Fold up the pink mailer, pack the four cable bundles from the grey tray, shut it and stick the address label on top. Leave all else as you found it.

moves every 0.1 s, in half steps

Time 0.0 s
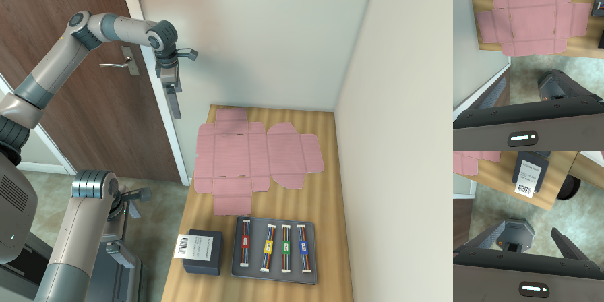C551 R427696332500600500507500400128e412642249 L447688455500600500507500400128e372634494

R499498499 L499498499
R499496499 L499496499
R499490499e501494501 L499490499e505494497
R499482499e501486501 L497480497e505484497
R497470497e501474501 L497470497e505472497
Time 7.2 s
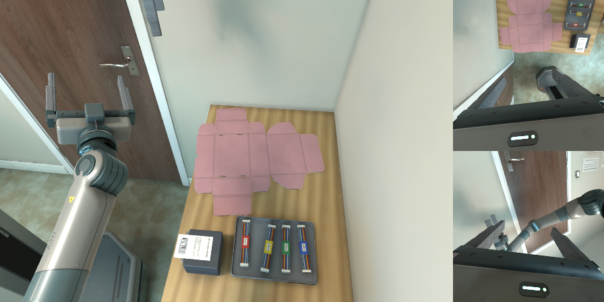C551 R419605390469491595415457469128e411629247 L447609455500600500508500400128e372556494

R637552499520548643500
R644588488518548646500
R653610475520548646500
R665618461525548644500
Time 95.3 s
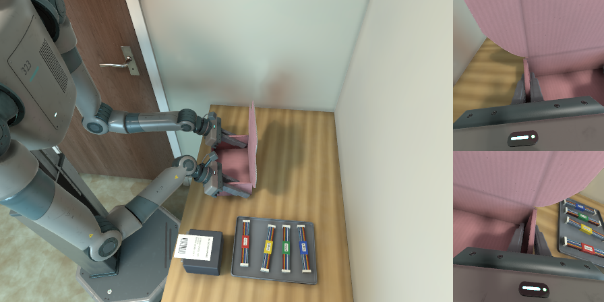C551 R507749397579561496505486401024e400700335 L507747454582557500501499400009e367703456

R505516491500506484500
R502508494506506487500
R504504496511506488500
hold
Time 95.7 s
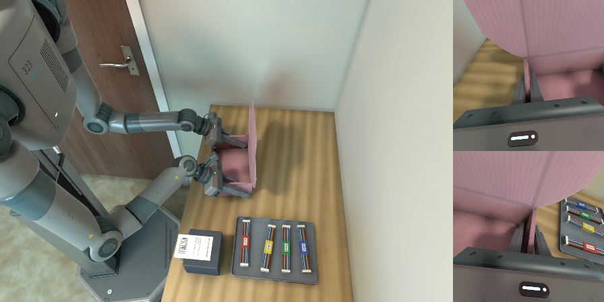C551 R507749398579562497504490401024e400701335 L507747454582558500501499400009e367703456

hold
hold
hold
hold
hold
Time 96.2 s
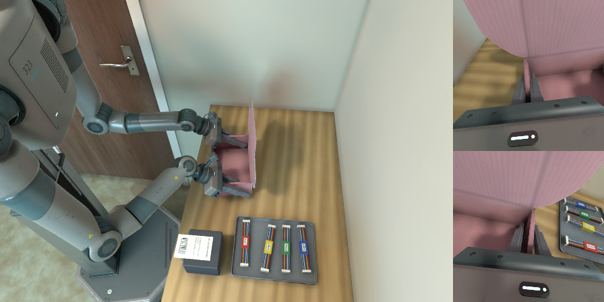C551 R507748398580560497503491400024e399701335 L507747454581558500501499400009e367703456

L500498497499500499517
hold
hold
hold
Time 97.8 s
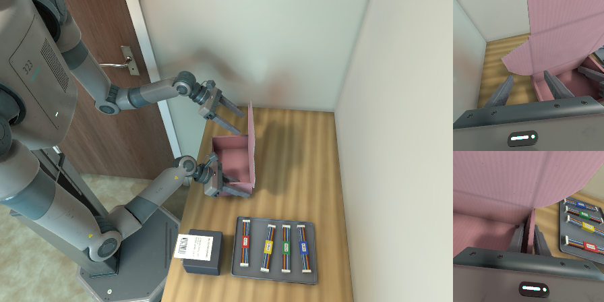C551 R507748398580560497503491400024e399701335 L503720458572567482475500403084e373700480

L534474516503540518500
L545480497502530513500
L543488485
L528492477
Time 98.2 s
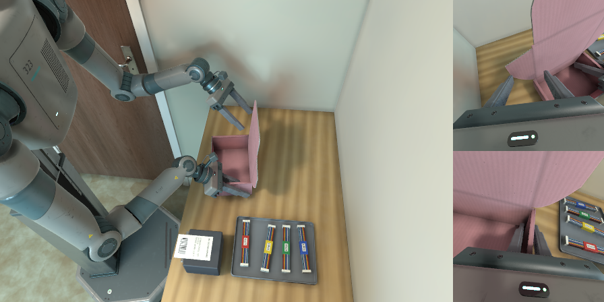C551 R507748398580560497503491400024e399701335 L510717459564572472460499408084e386695492

L507496480499504501500
L489498485
L471498488
L455498484500500500500
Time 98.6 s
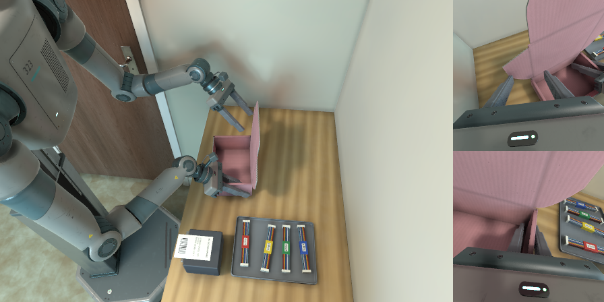C551 R507748398580560497503491400024e399701335 L508717457563572471459498409084e387695492

L445496475
L438496464
L447498464
L464498474
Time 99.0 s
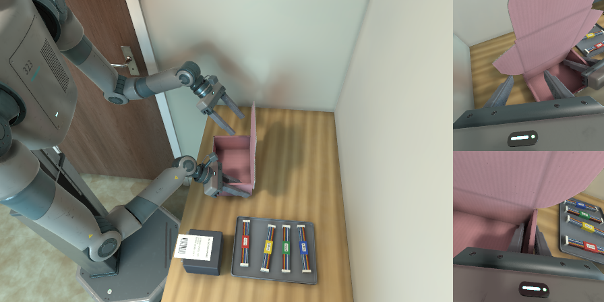C551 R507748398580560497503491400024e399701335 L499716452563572471460498409084e380697490

L503498500
L550502537
R500508494499502492503 L570502551
L558500543
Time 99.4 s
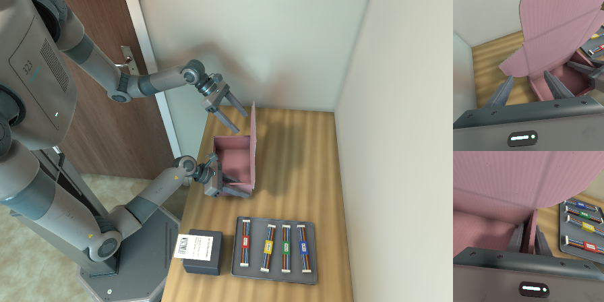C551 R507748398580561497503491400027e399701335 L506717456563572471460498409084e383696492

R498498493501502490500
R494480495504502490500
R486450495506502490500
R476410500509500492500e479502479
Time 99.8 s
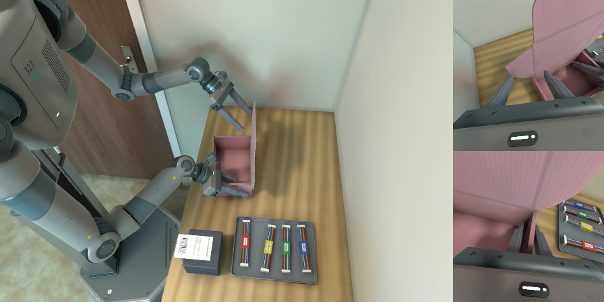C551 R506745397581559497502493400027e397701334 L508717458563572471460498409084e386695493

R469386496510496495500e485500466
R465386488507488501500e495496448
R467414474502480507500e509490423
R472446456495468512500
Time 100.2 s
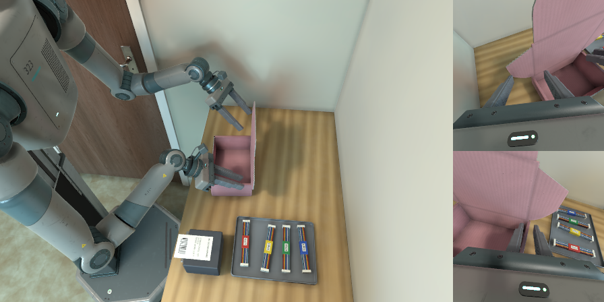C551 R501729395580560505508497400027e396701327 L508717458563572471460498409084e386695493

R475474446488460516500
R476490439484456518500
R476496439484454518500
R478496440484454518500
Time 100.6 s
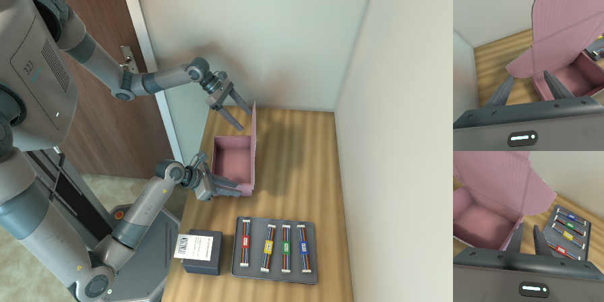C551 R498727386572568517531491405027e401696308 L508717458563572471460498409084e386695493

R479498439484454518500
R482500439483454519500
R485502439483454519500
R489504443483452519500
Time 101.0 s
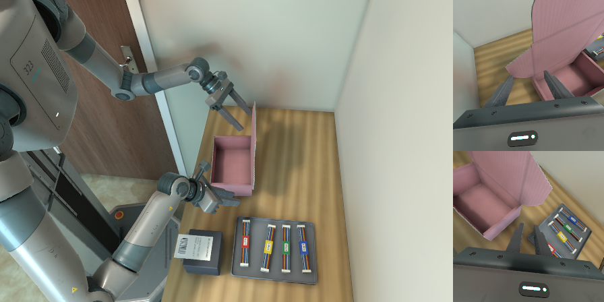C551 R496727377559576527554487417027e409686290 L508717458563572471460498409084e386695493

R492508442483452519506
R496512444483452519500
R499514443483454519500
R504516445483454519500
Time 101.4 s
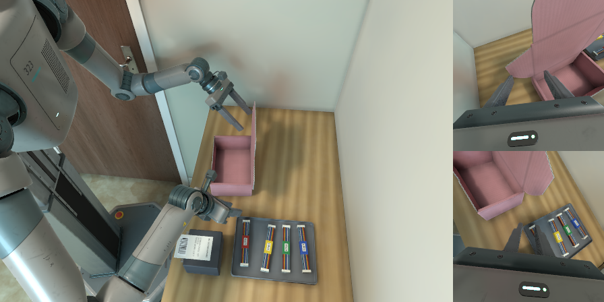C551 R495729368543584532575486435033e419673277 L508717458563572471460498409084e386695493

R508520446484454518500
R512522447484454518500
R515524449484454518500
R520526451483454519500
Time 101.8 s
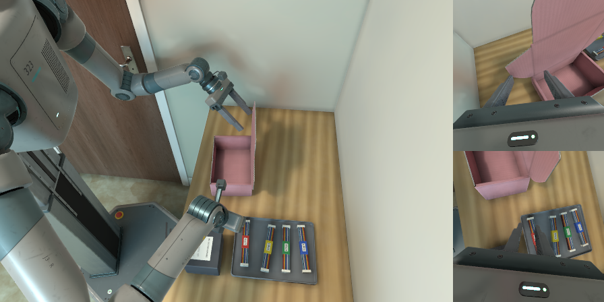C551 R497733360527590533590489457033e427663271 L508717458563572471460498409084e386695493

R521528452483454519500
R523530453483454519500
R521528455484456518500
R520526459485460516500
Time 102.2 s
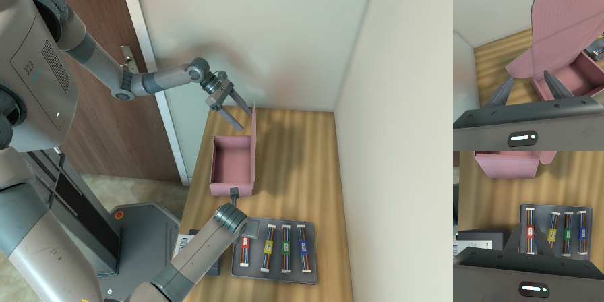C551 R501738353509595529598496480033e436658272 L508717458563572471460498409084e386695493

R515518468489468512500
R509510481
R502504491
R500500497497498500500
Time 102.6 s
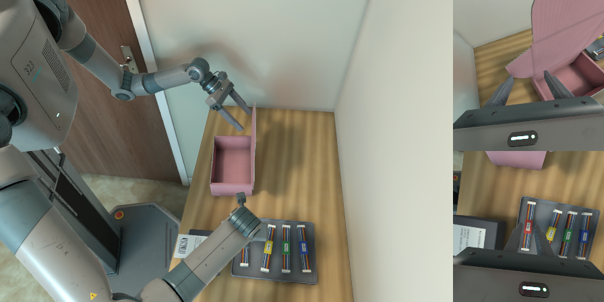C551 R503740350502596527600500491033e440656275 L508717458563572471460498409084e386695493

hold
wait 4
L499500501
R497498503
L497500503
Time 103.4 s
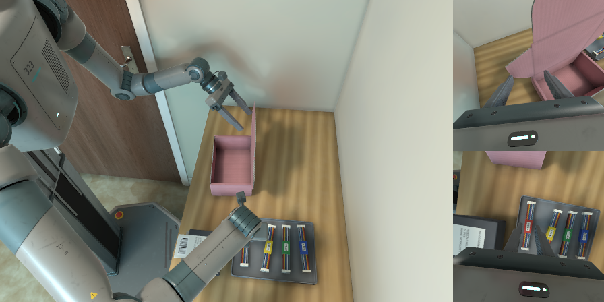C551 R503740350502597526600500491033e441656275 L508717458563572471460498409084e386695493

hold
hold
hold
R497512500
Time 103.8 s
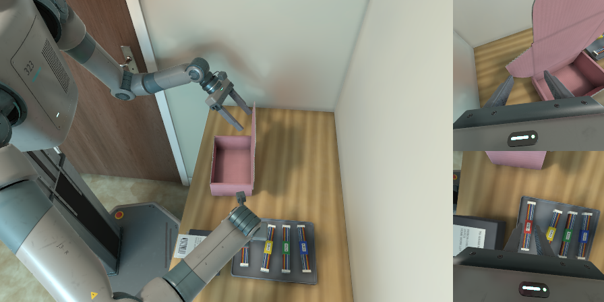C551 R503740350502597526600500491033e441656275 L508717458563572471460498409084e386695493

R499524501
R499540501
R499546501
R497546500
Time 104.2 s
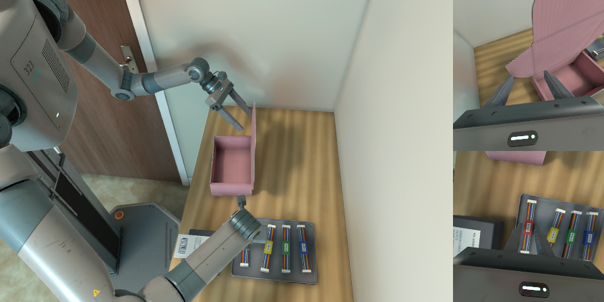C551 R503746350502597526600500491033e440658277 L508717458563572471460498409084e386695494

R497538500
R497526500
hold
hold
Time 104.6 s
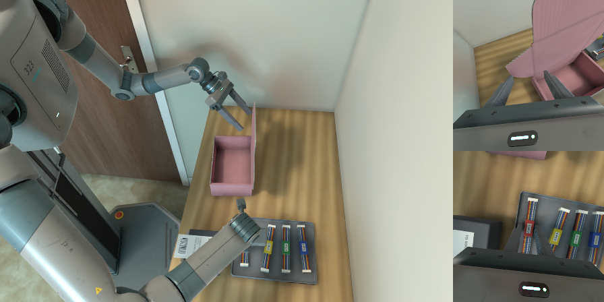C551 R503751350502597526600500491033e440660279 L508717458563572471460498409084e386695494

R499498501500500500486
hold
hold
hold
R499496499
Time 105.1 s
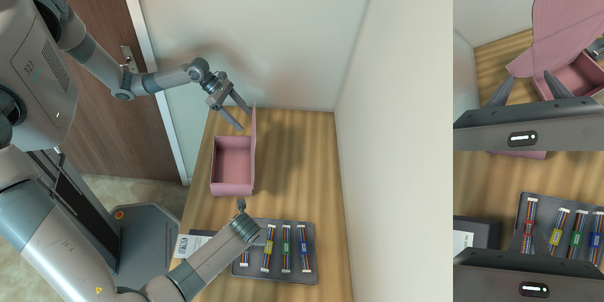C551 R503751350502597526600500491023e440660279 L508717458563572471460498409084e386695494

R497482500
R499460499
R499426501
R497396503
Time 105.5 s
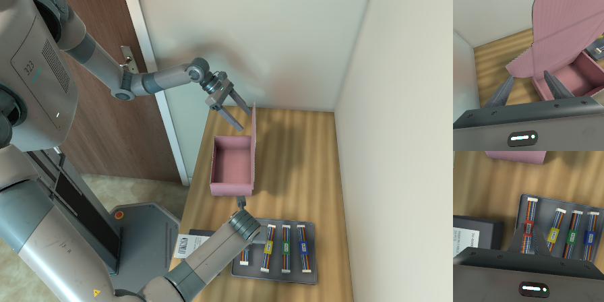C551 R503744350503597526600500491023e440659277 L508717458563572471460498409084e386695494

R486380519500498500500
R471384539e522460484
R452414570499496501500
R438450597
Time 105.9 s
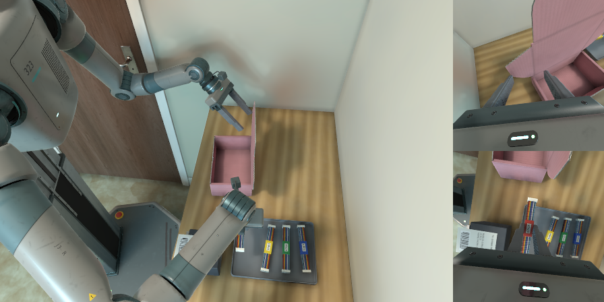C551 R499728356502597526600500492023e442653274 L508717458563572471460498409084e386695494

R439478620
R450492632501498501500
R468496639
R483498643
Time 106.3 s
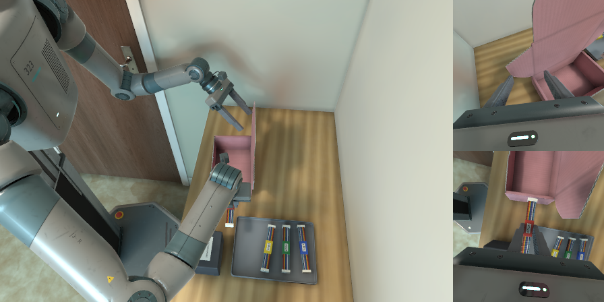C551 R492727376501597526600500493023e447658284 L508717458563572471460498409084e386695493

R496500643500498500500
R505500646
R508498645
R510498645501498499500
